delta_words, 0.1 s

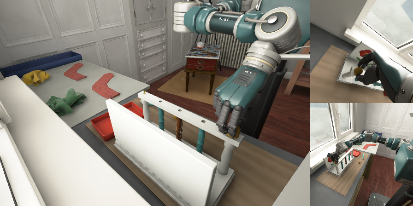R 175 272 294, 1 100 0, -82 1 -57, 22, tips 13 27 124, 23 64 125, 6 64 125, -10 40 65, -21 39 59. Base. Camera 484, -3 55 84, 100 5 0

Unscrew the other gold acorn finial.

R left 2 away 1 tipaway 0 close 18t504520494i499493497m500494497r500500497l501500498 B500500500
